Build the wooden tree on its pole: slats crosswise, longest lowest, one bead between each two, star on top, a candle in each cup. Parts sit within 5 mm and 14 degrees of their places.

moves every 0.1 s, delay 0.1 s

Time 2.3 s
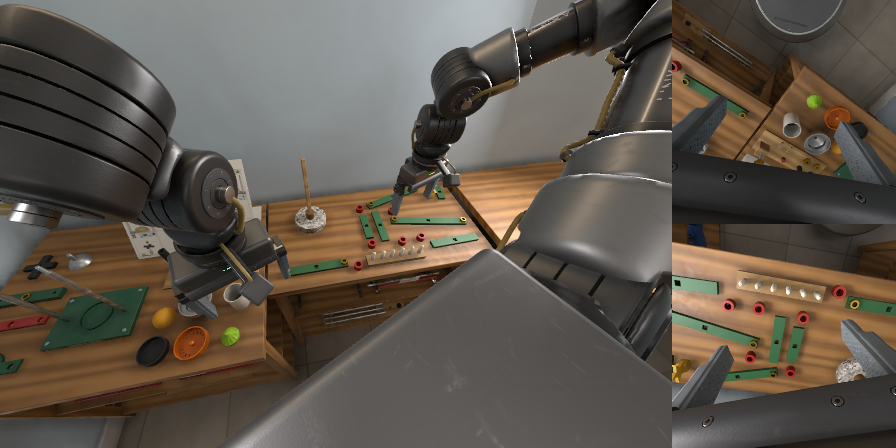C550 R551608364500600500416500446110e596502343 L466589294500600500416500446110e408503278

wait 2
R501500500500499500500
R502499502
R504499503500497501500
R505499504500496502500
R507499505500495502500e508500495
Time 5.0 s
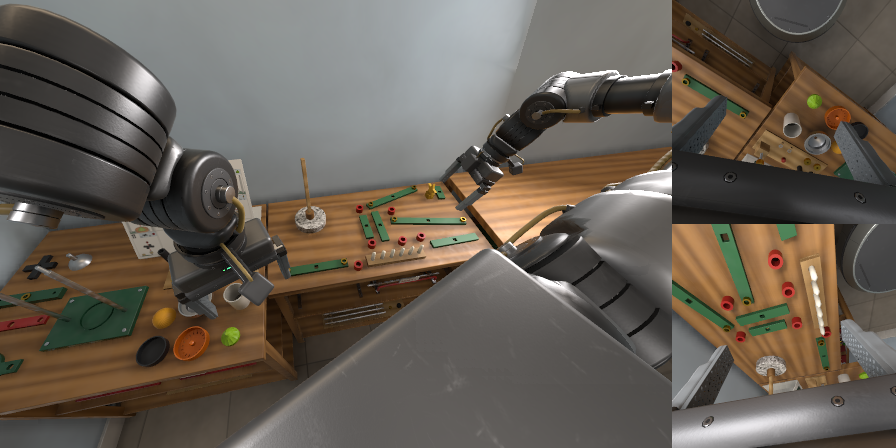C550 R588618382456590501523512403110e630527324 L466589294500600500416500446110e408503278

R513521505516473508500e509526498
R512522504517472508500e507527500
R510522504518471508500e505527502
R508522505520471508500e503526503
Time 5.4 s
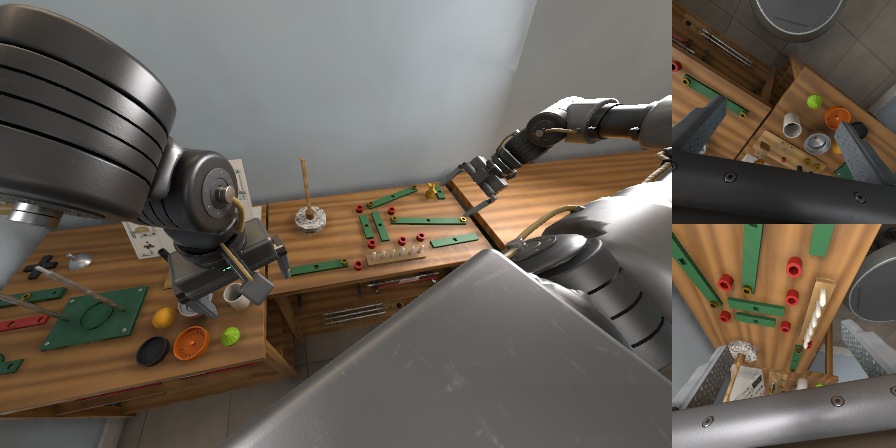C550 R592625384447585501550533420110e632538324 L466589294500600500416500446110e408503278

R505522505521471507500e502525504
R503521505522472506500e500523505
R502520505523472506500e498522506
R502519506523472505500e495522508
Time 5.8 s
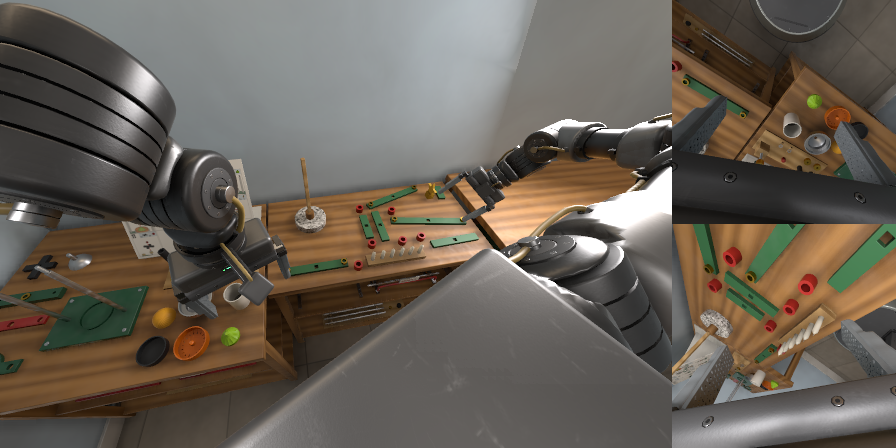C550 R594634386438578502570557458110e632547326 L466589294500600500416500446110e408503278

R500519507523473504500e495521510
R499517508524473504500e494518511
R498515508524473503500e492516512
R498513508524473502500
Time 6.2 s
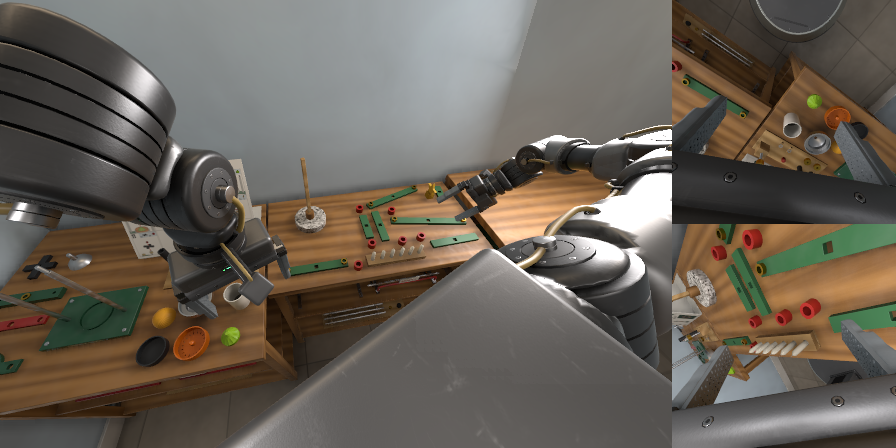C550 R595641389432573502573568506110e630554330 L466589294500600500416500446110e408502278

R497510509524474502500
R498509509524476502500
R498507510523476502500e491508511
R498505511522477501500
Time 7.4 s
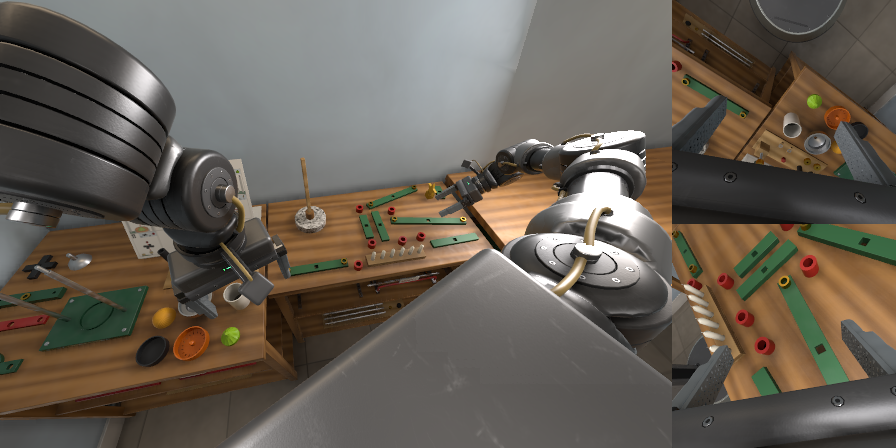C550 R593646401429570501520519596110e619562343 L466589294500600500416500446110e408502278

R500497507511489499500
R500497506509491499500
R500497505507493500500
R500498504505495500500
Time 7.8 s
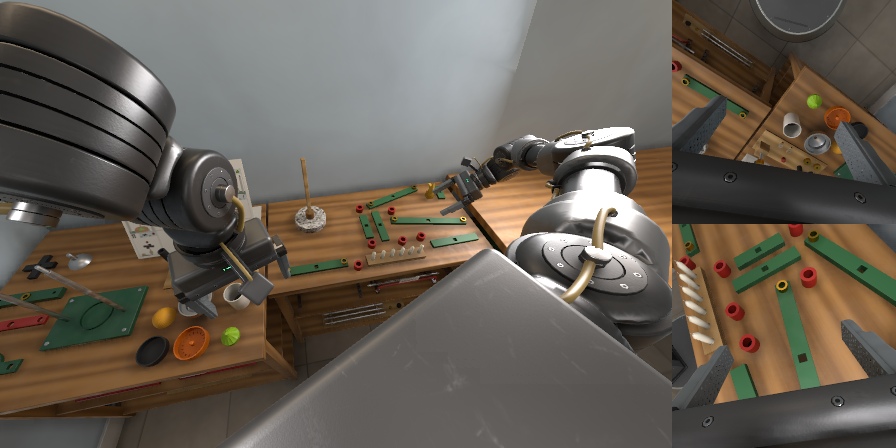C550 R593645404429571501505503600110e617562345 L466589294500600500416500446110e408502278

R499498502504496500500
R500499501
hold
hold
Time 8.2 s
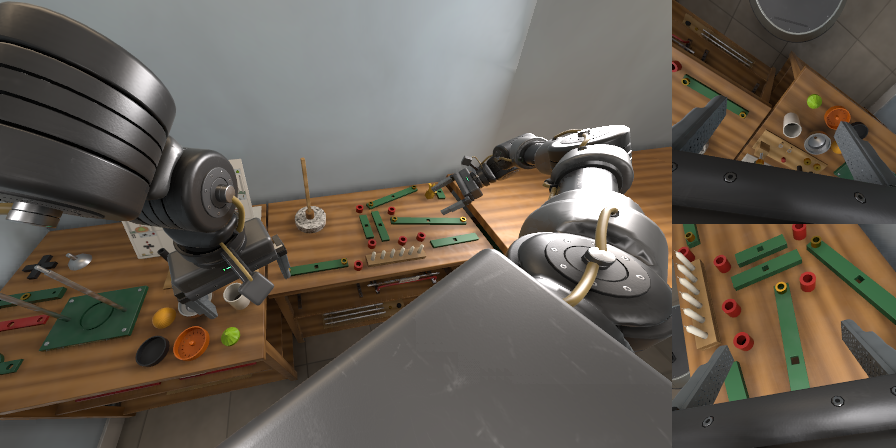C550 R593644405429571501501500600110e616562345 L466589294500600500416500446110e408502278

hold
R499509500500500500460
R499520500500500500460
R499532499500500500460
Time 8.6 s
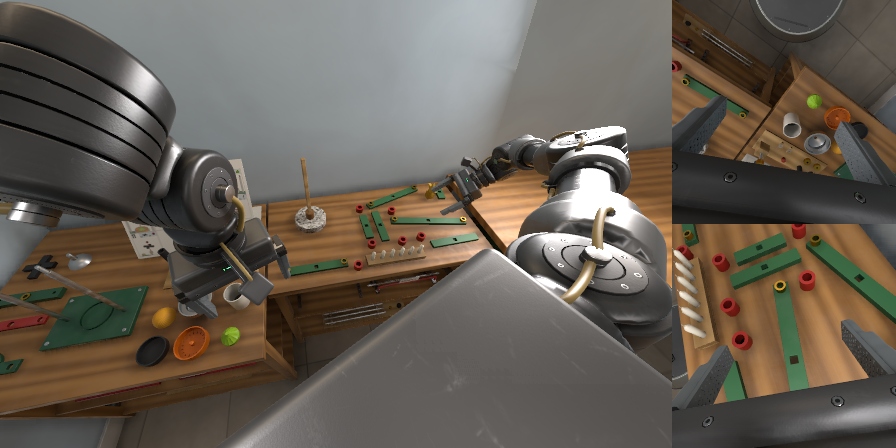C550 R593649405429571501501500600089e615564346 L466589294500600500416500446110e408502278

R500537499500500500460
R500533499500500500470
R500524499
R500512499
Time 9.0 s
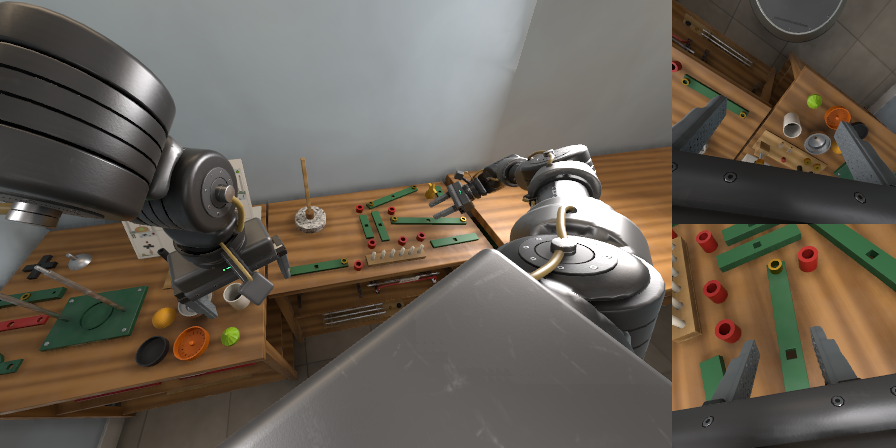C550 R593660404429570500501500600052e611574347 L466589294500600500416500446110e408502278

hold
hold
R500500500
hold
hold
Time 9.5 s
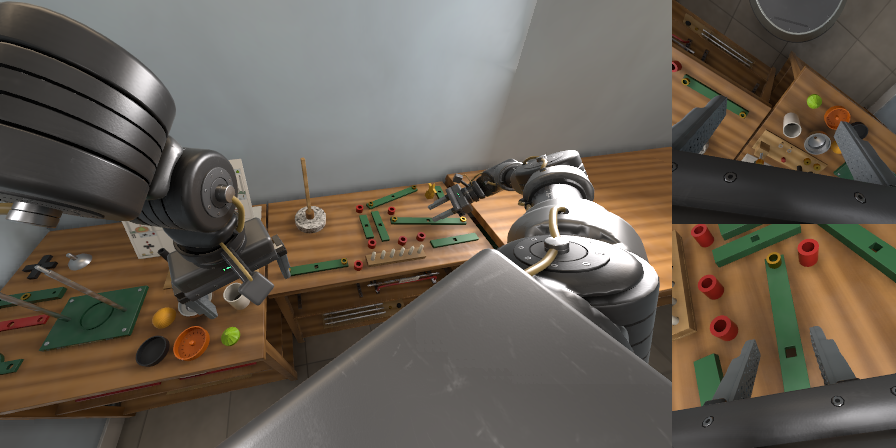C550 R593662404429571501501500600052e611575347 L466589294500600500416500446110e408502278

R500508501
R500516502
R500521501
R500520501500500499500
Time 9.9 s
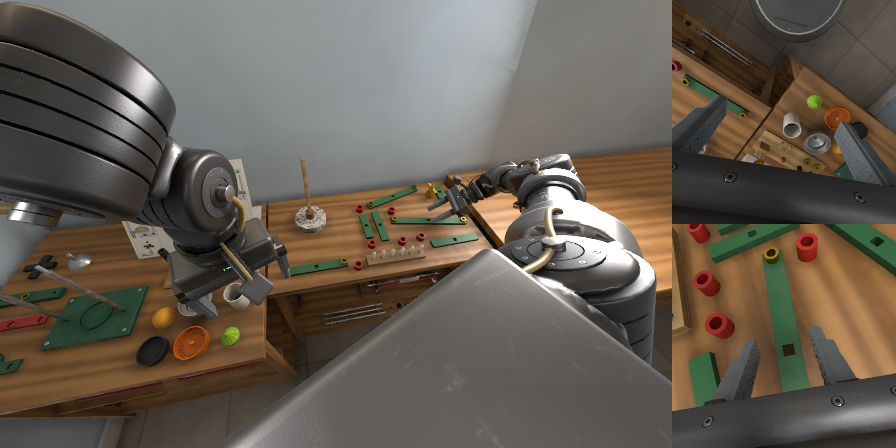C550 R593666405429571500501500600052e607582348 L466589294500600500416500446110e408502278

R500516500
R500511500500500500466
R500505499
R499502500
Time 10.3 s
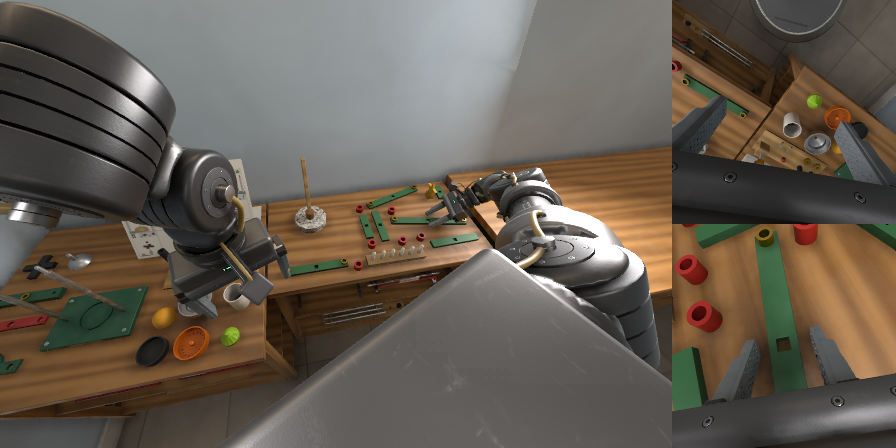C550 R593672405429571500501500600050e602589348 L466589294500600500416500446110e408502278

hold
R500500500
hold
R499498500
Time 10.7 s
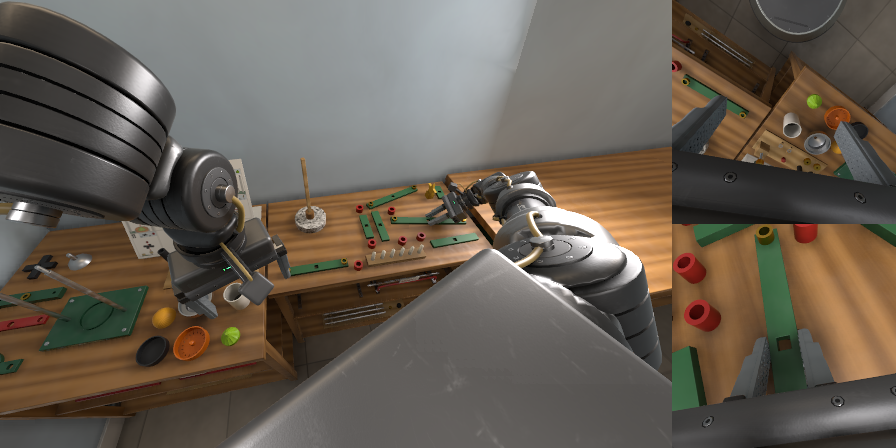C550 R593672405429571500501500600030e602589348 L466589294500600500416500446110e408502278

R497487500
R492474500
R477465499500499500500
R459462497500498500500
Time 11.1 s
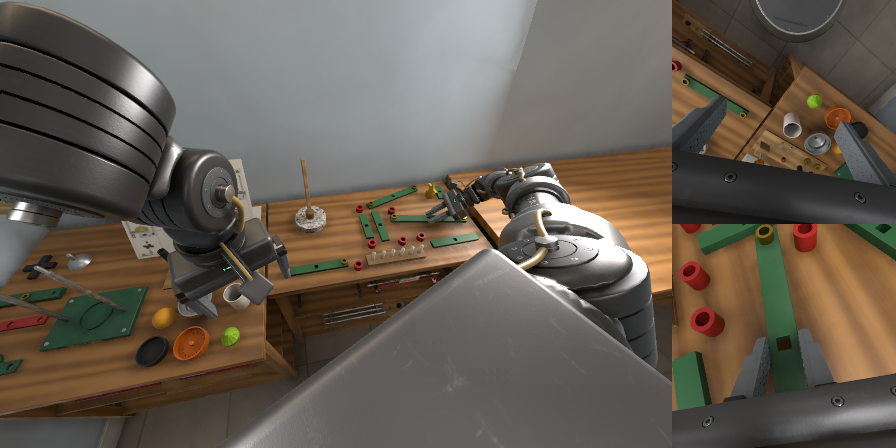C550 R590666405430571500501500600030e610576347 L466589294500600500416500446110e408502278

R447461496500497500500
R443461495500497500500
R442461496499496500500
R442460497499496501500
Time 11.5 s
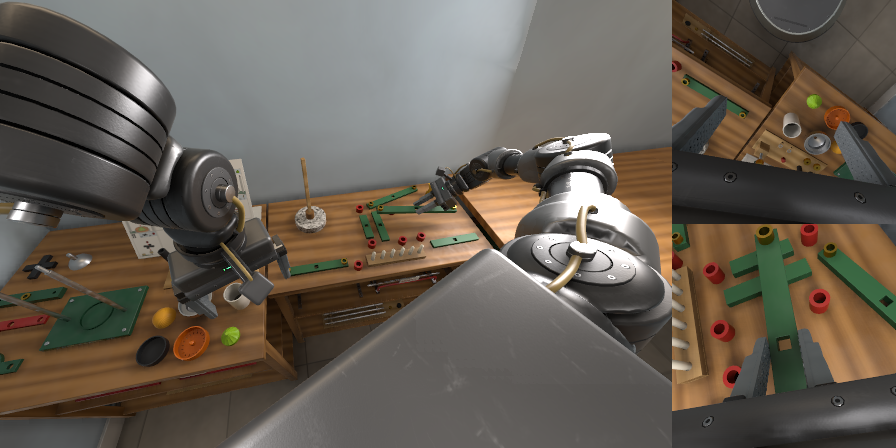C550 R570651404430571499498500600030e615562346 L466589294500600500416500446110e408502278

R443461497500497501500
R442461497500497501500
R442460497500497500500
R442460497500497500500
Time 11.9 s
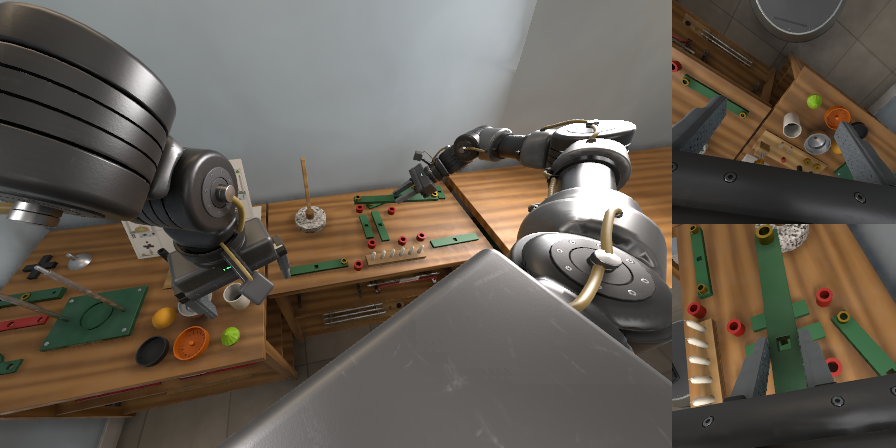C550 R547635403430571495493500600030e613558349 L466589294500600500416500446110e408502278

R442461496500497500500
R443462497500497501500
R442461497500496501500
R442461497
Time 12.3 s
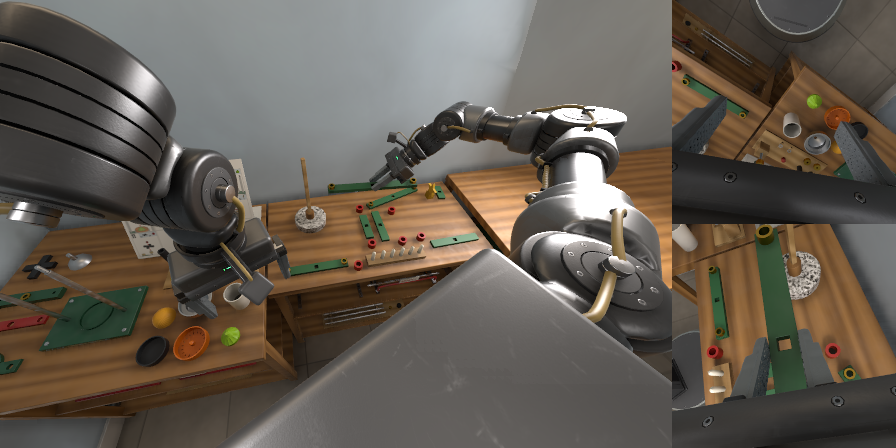C550 R525620402430571492489500599030e605554354 L466589294500600500416500446110e408502278

R442461497499497500500e468485521
R442461497500497500500e464483519
R443461497500496500500e462480519
R447464497
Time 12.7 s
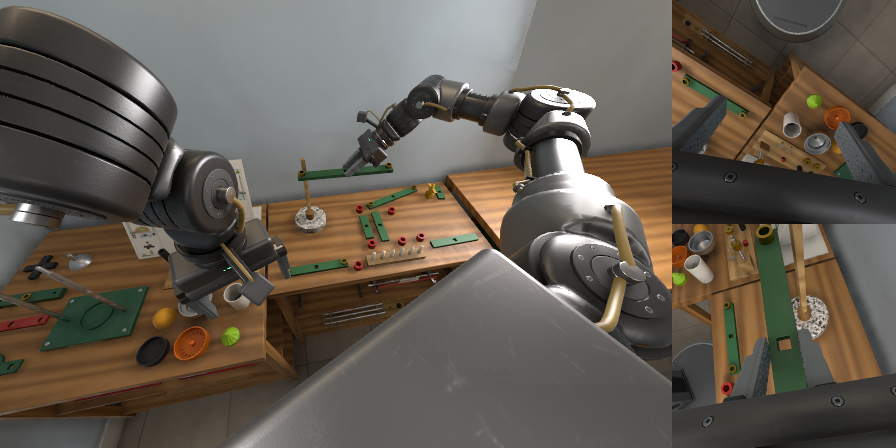C550 R499603400431571489484500599030e591548362 L466589294500600500416500446110e408503278

R458470497500498501500
R471480498
R485489499
R495495500500500500500
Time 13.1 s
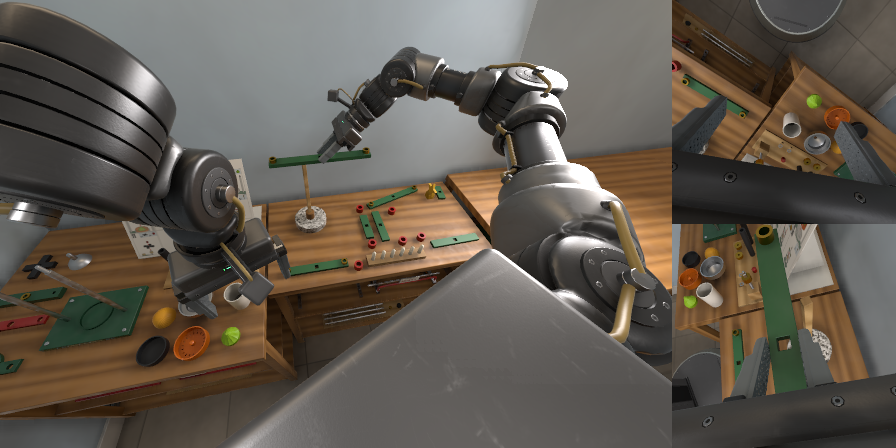C550 R486594400430571487482500598030e582543366 L466589294500600500416500446110e408502278

hold
hold
hold
R493500503500495500500
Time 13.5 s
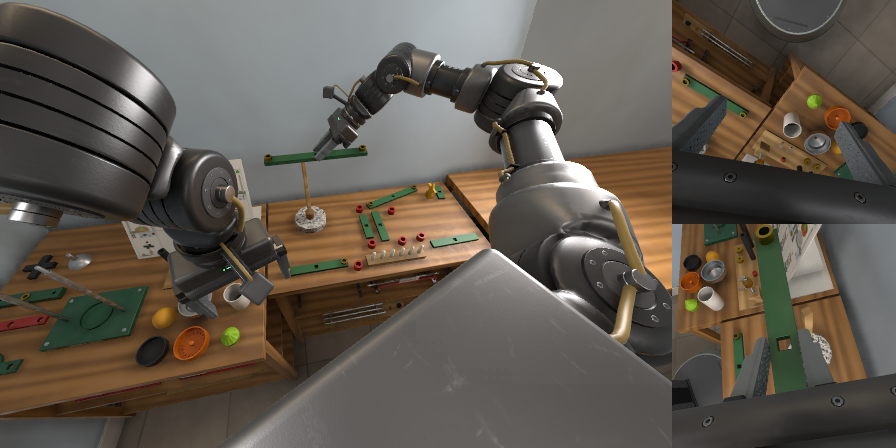C550 R486594400431571487482500598030e582543366 L466589294500600500416500446110e408502278

R485501506500491500500
R478501510500488500500
R476502512500488500500
R478502511500489500500
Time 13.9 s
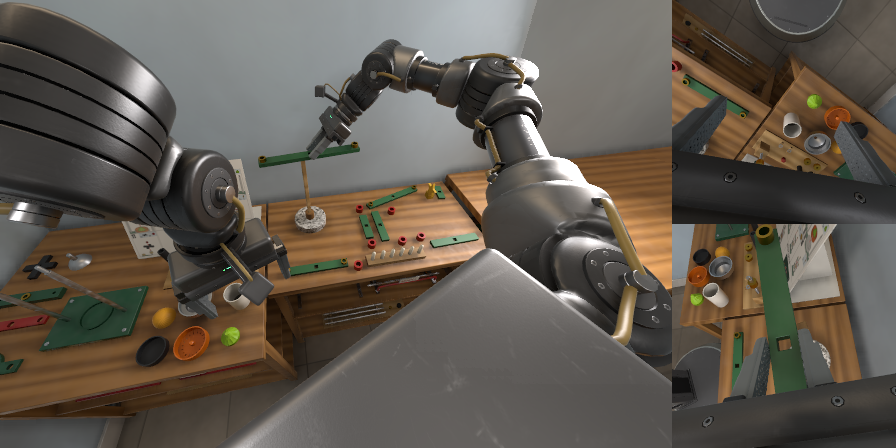C550 R478594403433571477468501595030e567540369 L466589294500600500416500446110e408502278

R484504508501492500500
R492507504501495500500
R497510502
R500509500
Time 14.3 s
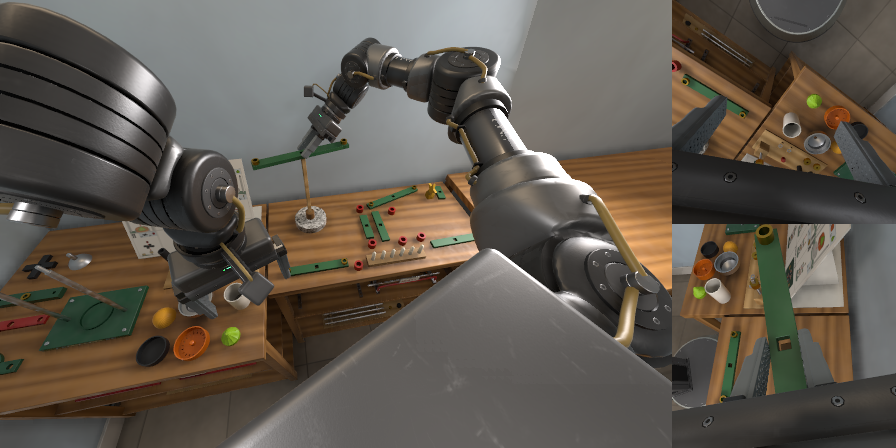C550 R474597405435571472460500592030e556540370 L466589294500600500416500446110e408502278

R500507500
R500505499
R500504499
R500503500
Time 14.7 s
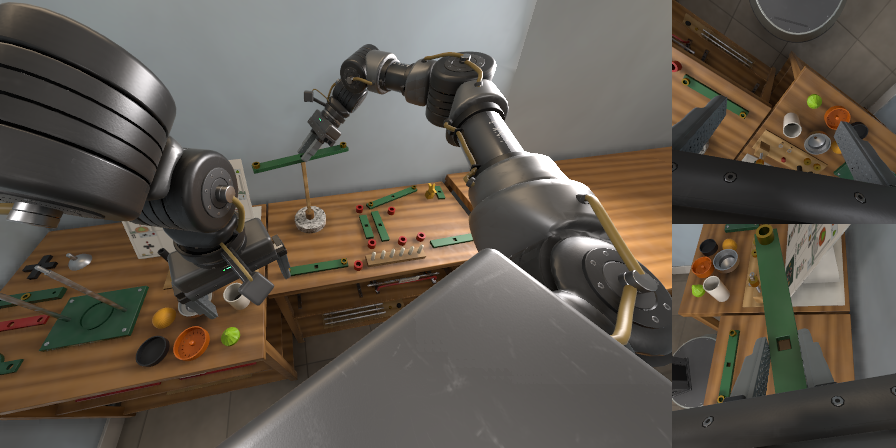C550 R474599405435571472460500592030e556541370 L466589294500600500416500446110e408502278

R500501501
hold
hold
R500511500
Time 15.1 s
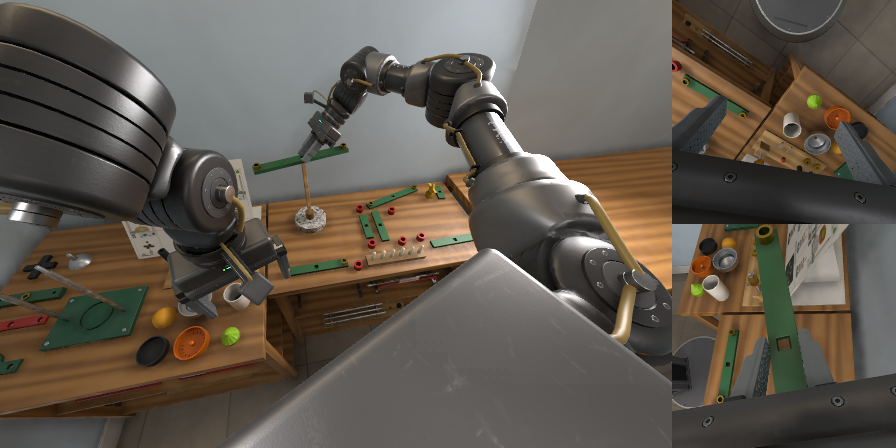C550 R474600405435571472460500592030e556541370 L466589294500600500416500446110e408502278

R500525499
R500539500
R501545500
R501549500
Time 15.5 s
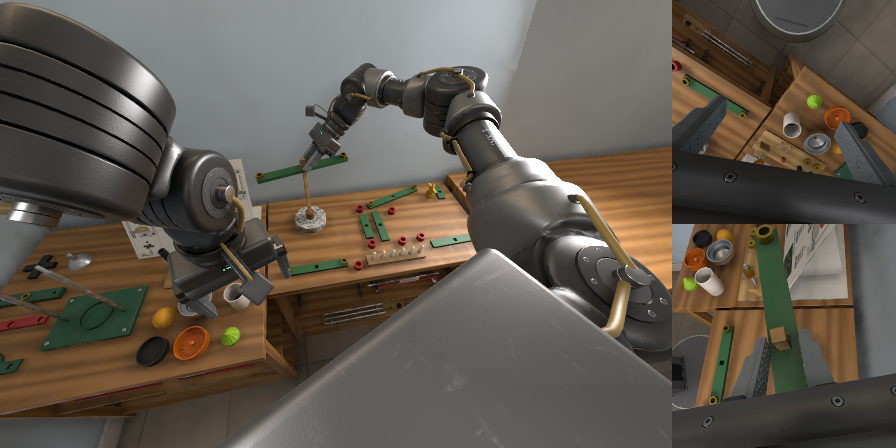C550 R474613405435571472460500592030e556549371 L466589294500600500416500446110e408502278

R500550499
R500549500
R500550500
R501549500
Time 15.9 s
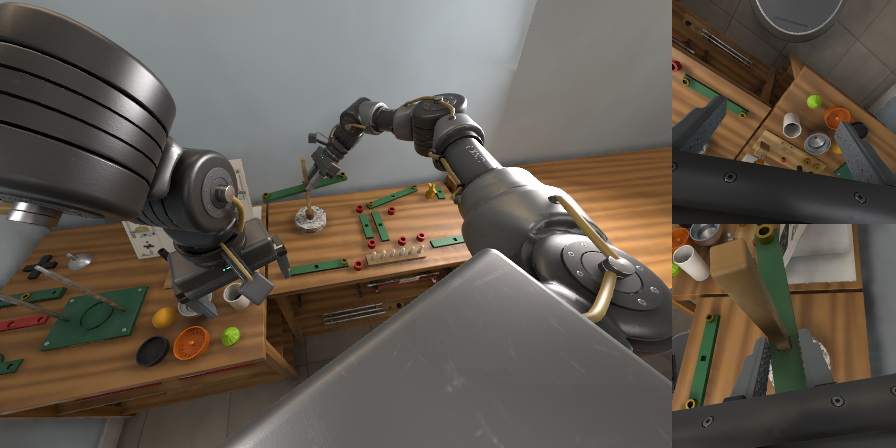C550 R474633405435571472460500592030e552561371 L466589294500600500416500446110e408502278

R500549499
R500546500
R500542500
R500531500
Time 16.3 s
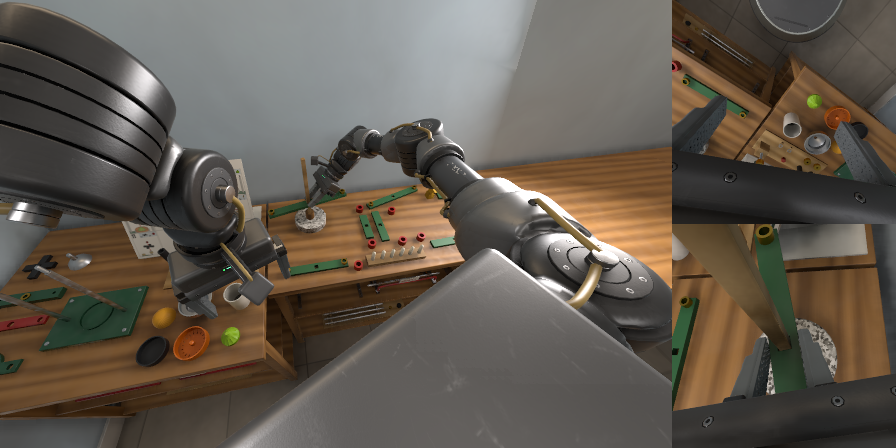C550 R474651405435571471460500592030e546572369 L466589294500600500416500446110e408502278

R500521500
R501509500
R501503499
hold
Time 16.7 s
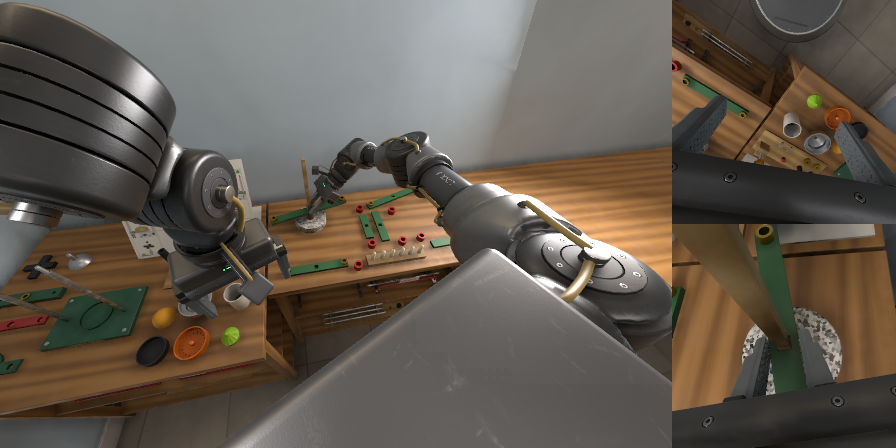C550 R474657405435571472460500592030e543576368 L466589294500600500416500446110e408502278

hold
hold
R504501496
R507501492
R510501488
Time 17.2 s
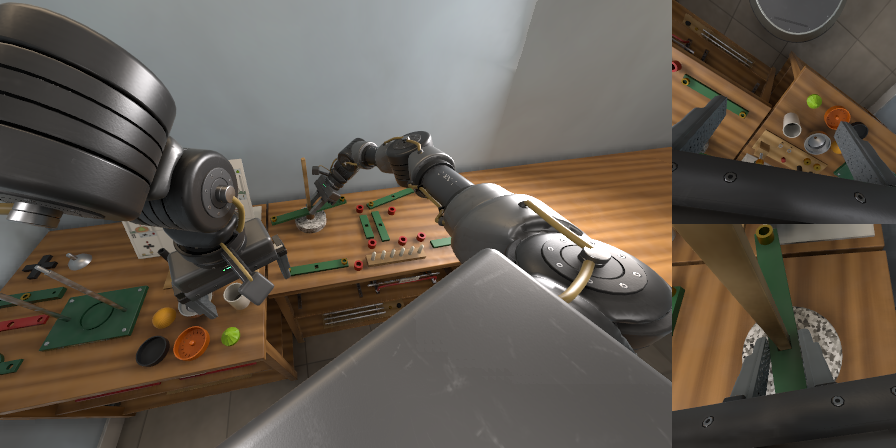C550 R475657404435571473461499592030e547576368 L466589294500600500416500446110e408502278

R511500486
R512500486
R512500486
R511500487
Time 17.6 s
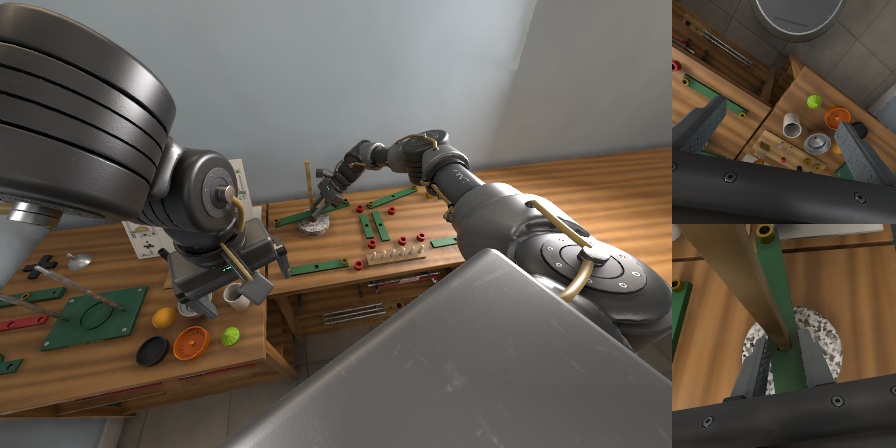C550 R479657400435571473461499592030e554575368 L466589294500600500416500446110e408502278

R510499488
hold
hold
R502499497
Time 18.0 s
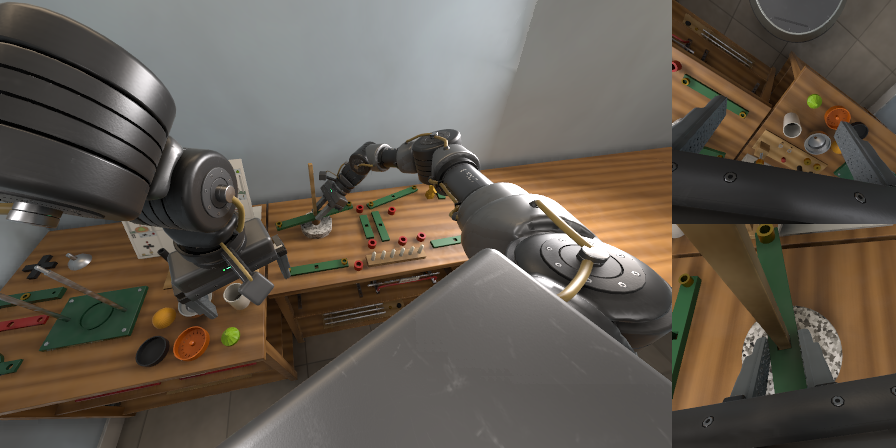C550 R481657398435571473461499592030e558575368 L466589294500600500416500446110e408502278

hold
hold
R500499500500500500500
hold
hold
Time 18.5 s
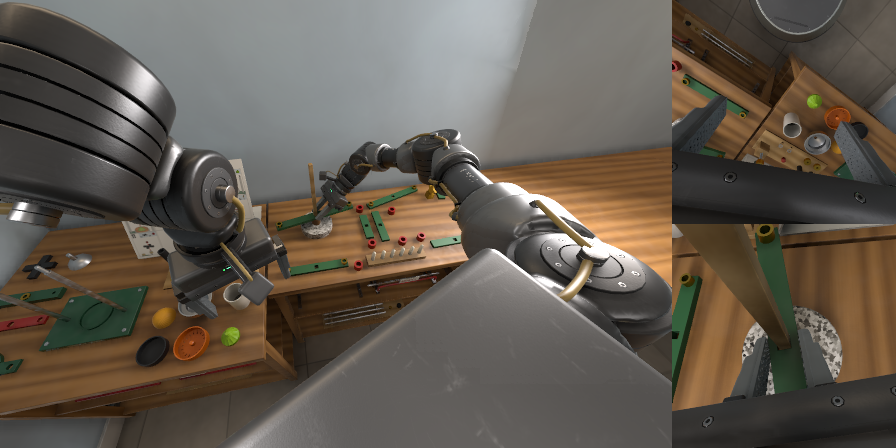C550 R481657398435571473461499592030e558575368 L466589294500600500416500446110e408502278

hold
R500500500
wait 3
R500499500500500500514
hold
hold
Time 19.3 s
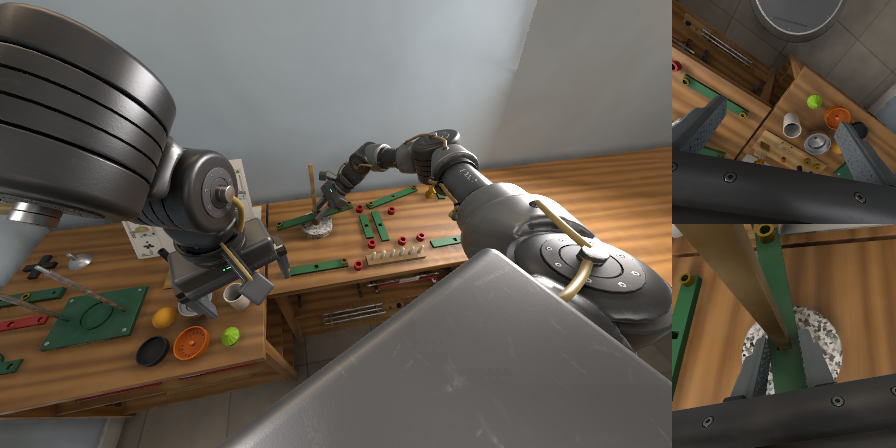C550 R481657398435571473461499592032e558575368 L466589294500600500416500446110e408502278

hold
R502498500
R511492501499499499500
R523485501499500500500
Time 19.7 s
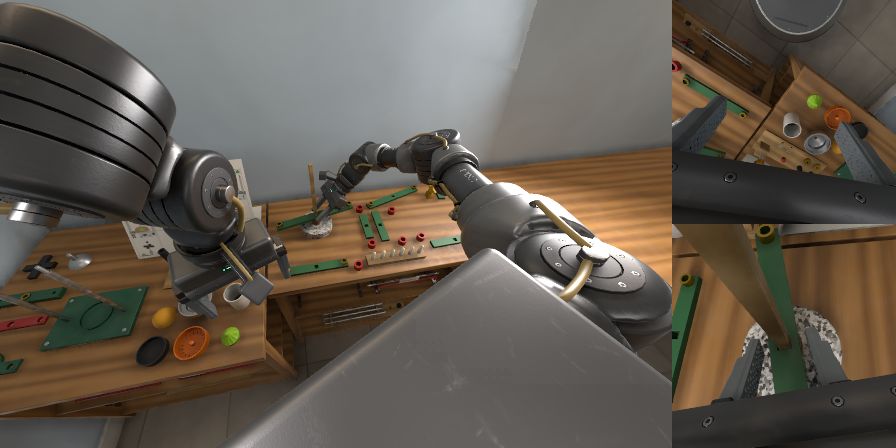C550 R481657398435571473461499592044e559574368 L466589294500600500416500446110e408502278

R538484496499502500500
R551488490500504501500
R559490486500504501500
R562493484499505501500
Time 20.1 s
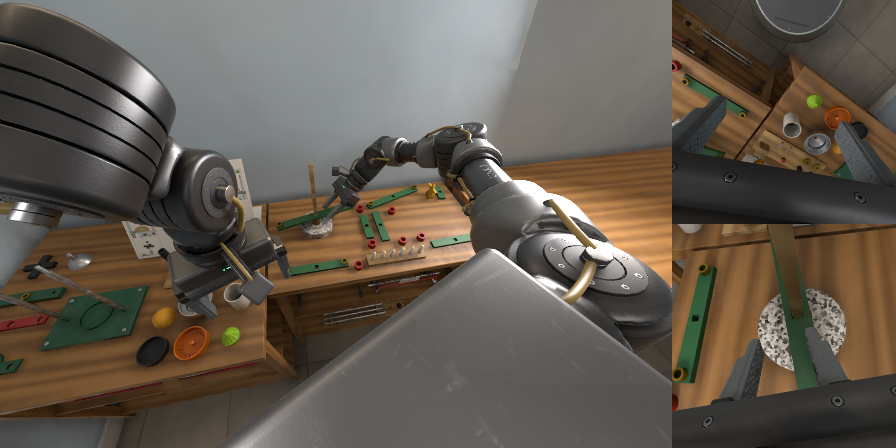C550 R497651396434570474464500593044e580569365 L466589294500600500416500446110e408503278

R560497483499505501500
R560501483499505501500
R561504483499505502500
R561507483499505502500
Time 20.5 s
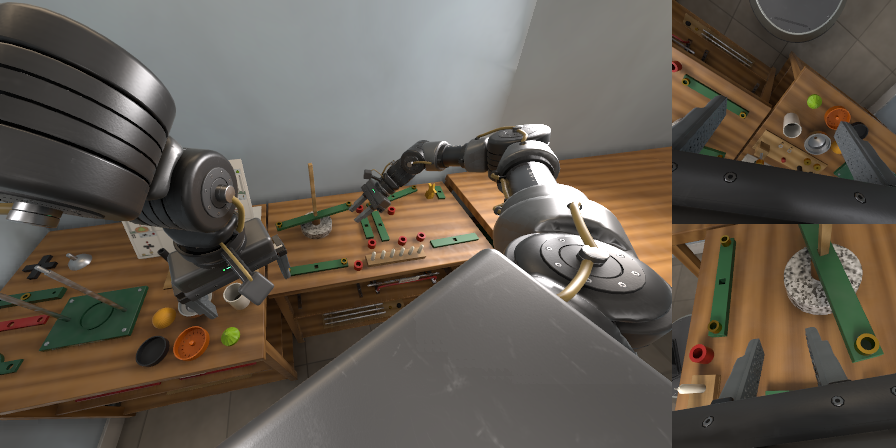C550 R522650390431569479470500595044e602567355 L466589294500600500416500446110e408502278

R561512484500505501500
R559515484500505501500
R556517485499505501500
R552517485499504501500
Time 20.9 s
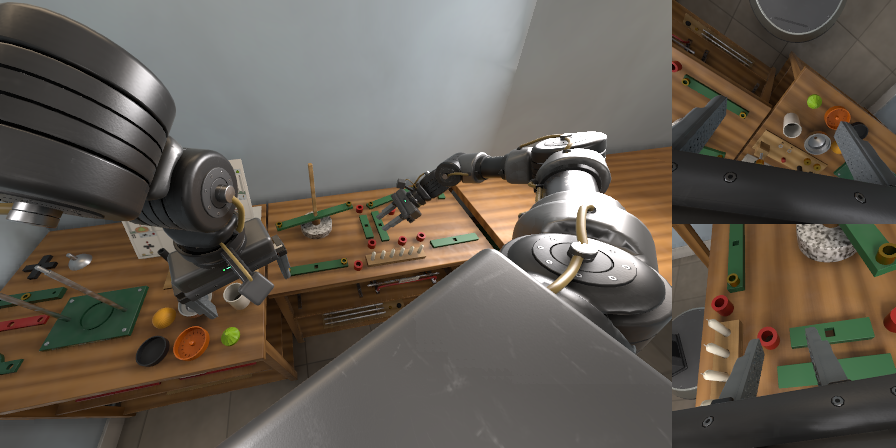C550 R548656383428568484478500598044e616565345 L466589294500600500416500446110e408503278

R542513489500503501500
R528509492500502500500
R514504496500501500500
hold
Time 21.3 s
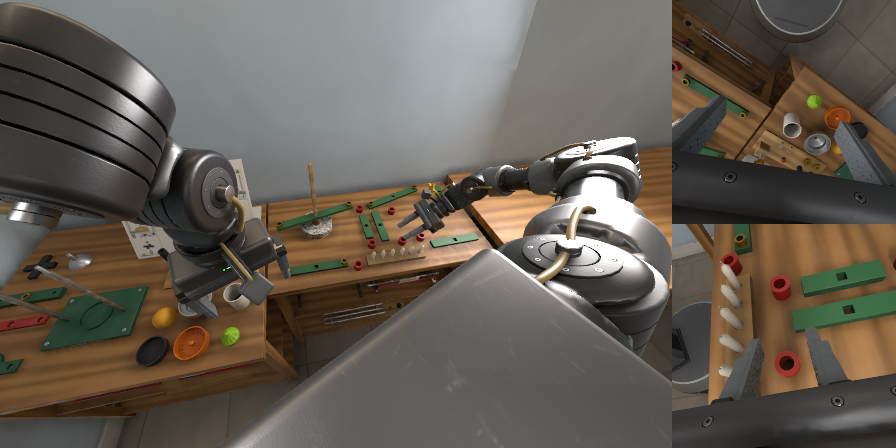C550 R560660379427567486481500598044e620565341 L466589294500600500416500446110e408502278

R500500500
hold
hold
R499506500
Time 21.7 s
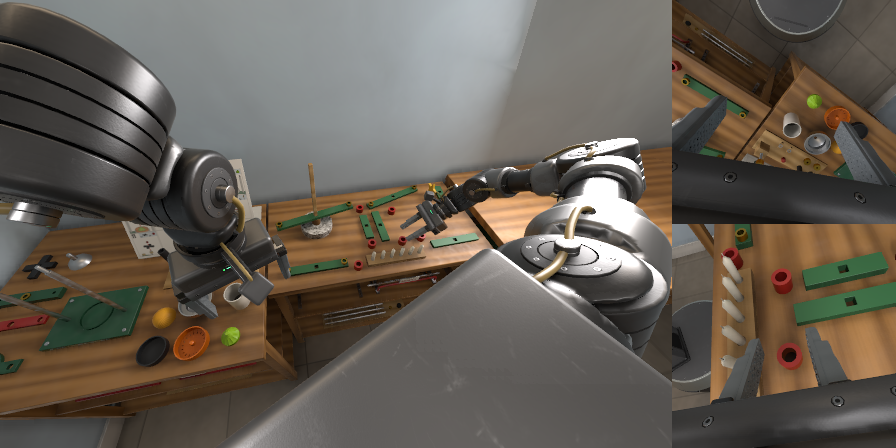C550 R561660379427567486481500598044e621565340 L466589294500600500416500446110e408502278

R499515500
R499522499
R499524500500501500500
R500520500
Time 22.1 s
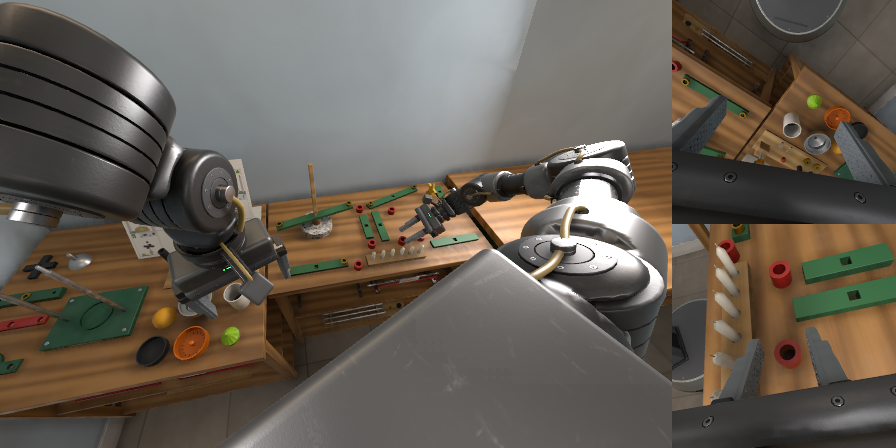C550 R561666379427567486481500598044e618569343 L466589294500600500416500446110e408502278

R500514500500500500475
R500508500
hold
hold
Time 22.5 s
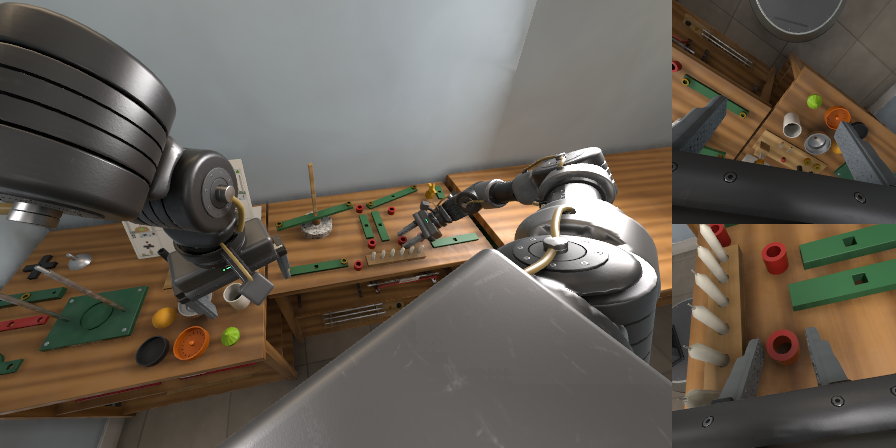C550 R561672379427567486481501598037e616572344 L466589294500600500416500446110e408502278

hold
hold
hold
R498491500
R496478501
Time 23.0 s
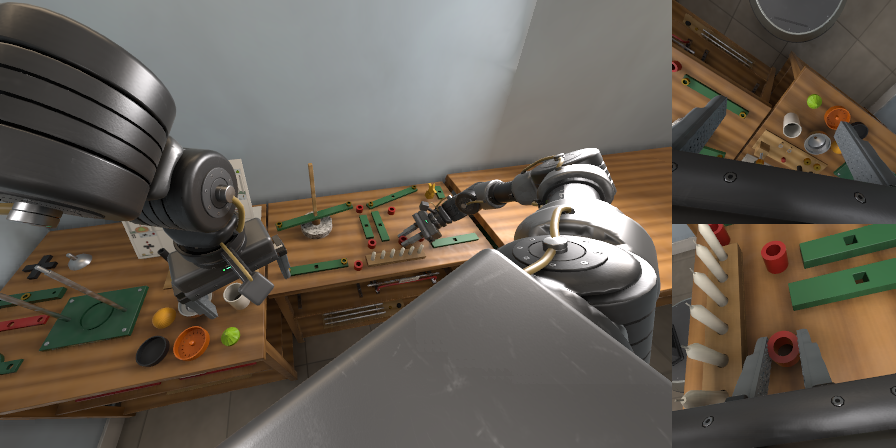C550 R560671379427567486482500598027e616571343 L466589294500600500416500446110e408502278

R485465503
R470458506
R457454509
R453453512
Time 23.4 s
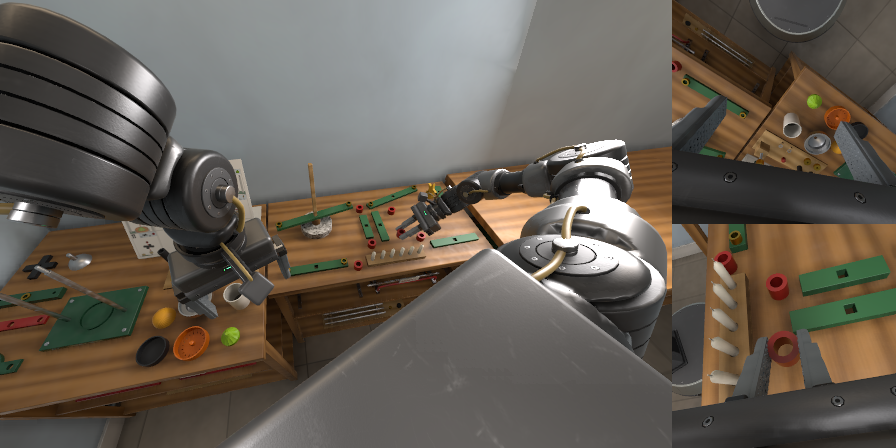C550 R553658381427567486482500598027e618565343 L466589294500600500416500446110e408502278

R451453512
R452453511
R452453511e486489513
R452453511
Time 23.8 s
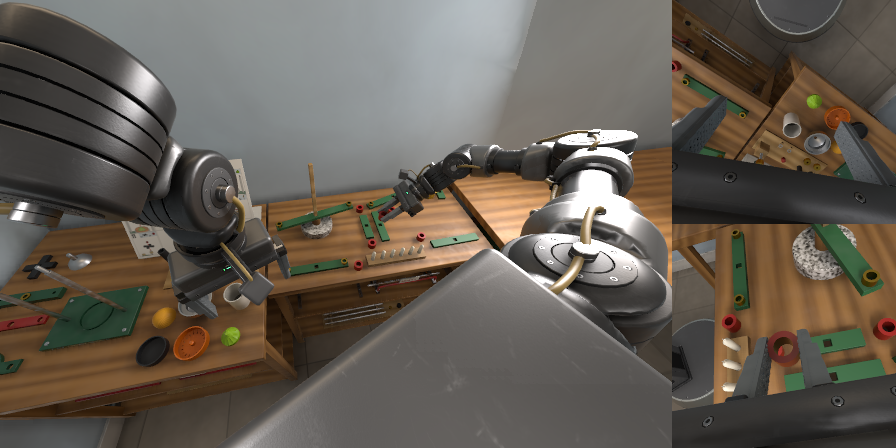C550 R534639385427567486482500598027e615561347 L466589294500600500416500446110e408502278

R451452511
R451452511
R451452512
R451452511
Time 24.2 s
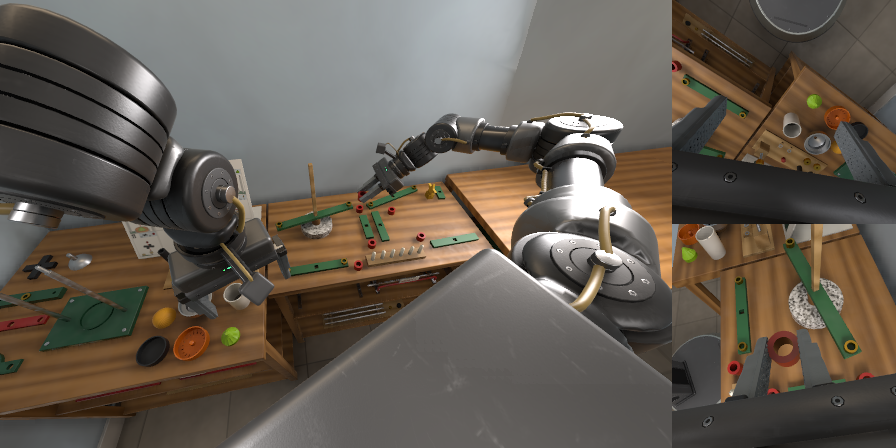C550 R515620390427567486482500598027e606557354 L466589294500600500416500446110e408503278

R452453511
R454455511
R461461509
R471471507
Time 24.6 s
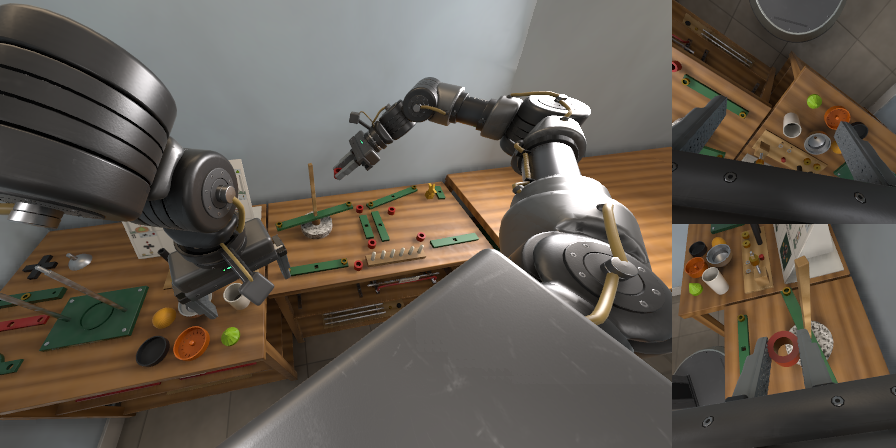C550 R496602395427567486481501598027e592551362 L466589294500600500416500446110e408503278

R482482504e486490507
Re495493503
hold
hold
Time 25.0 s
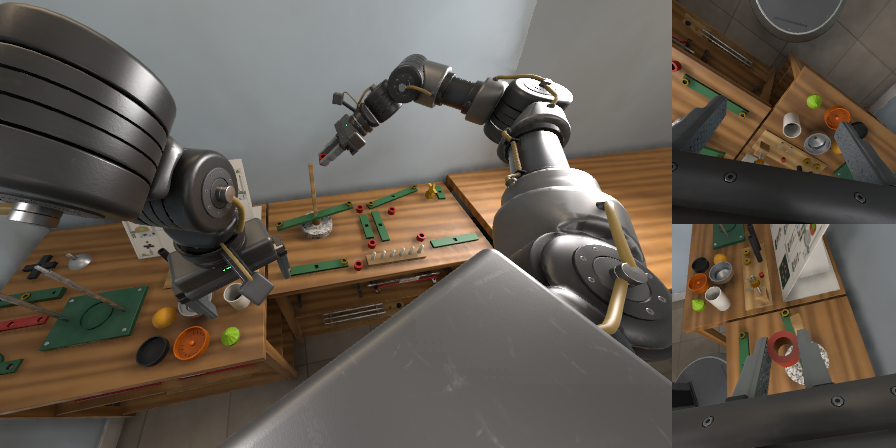C550 R489595396427567486481500598027e589548363 L466589294500600500416500446110e408502278

hold
R490501502
R480503504
R473504505
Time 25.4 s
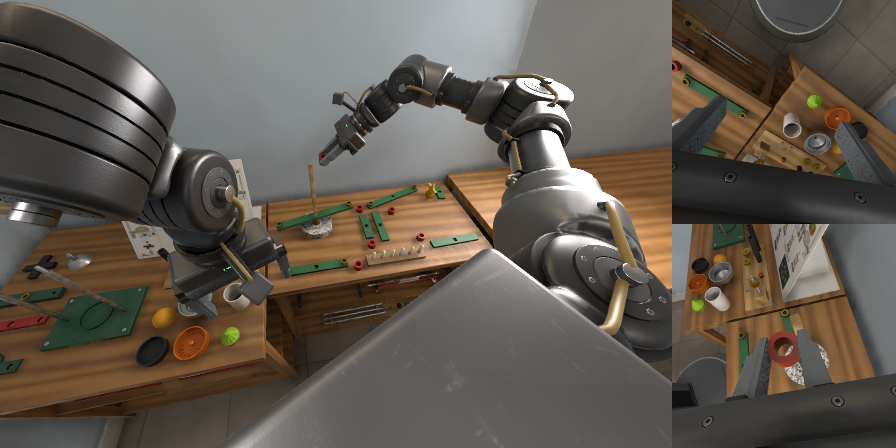C550 R487596396427567486481501598027e585548365 L466589294500600500416500446110e408502278

R475504504
R484504503
R493504501
R499505500
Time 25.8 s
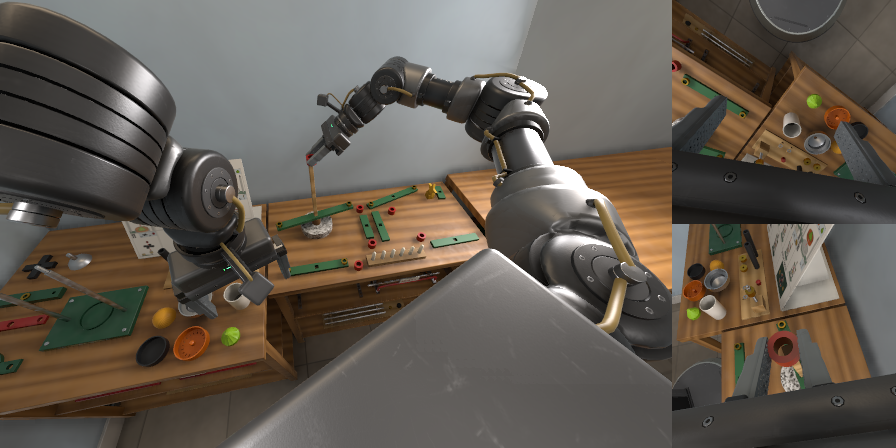C550 R479598398427567486482501598027e579549367 L466589294500600500416500446110e408502278

R500505499
hold
hold
R500500500
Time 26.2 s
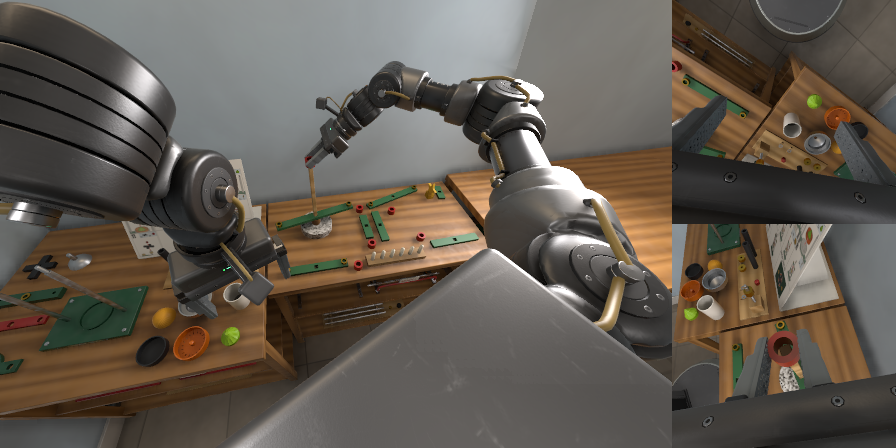C550 R479599398427567486482500598027e579550367 L466589294500600500416500446110e408502278

hold
hold
R500511499
R500523499
R500537500
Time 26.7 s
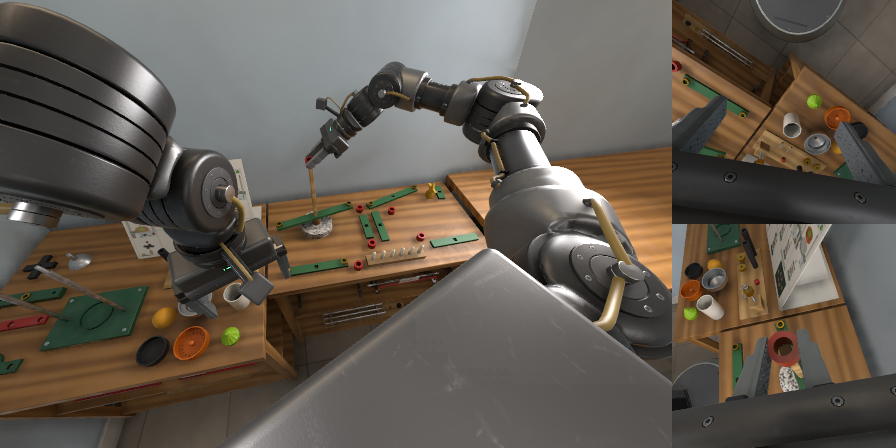C550 R479603398427567486481500598027e579552367 L466589294500600500416500446110e408502278

R501544501
R501548500
R501547500501501500500
R500548500
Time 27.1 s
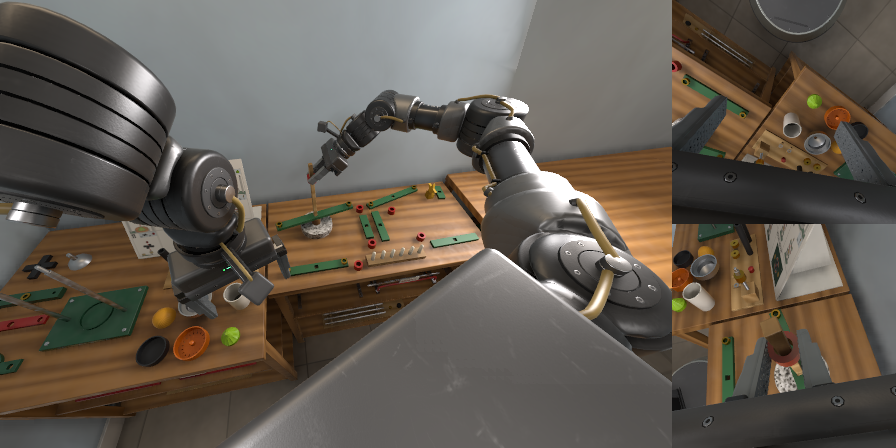C550 R479619398427567486481501598027e578561367 L466589294500600500416500446110e408502278

R500547500
R500547500
R500547500
R501545500
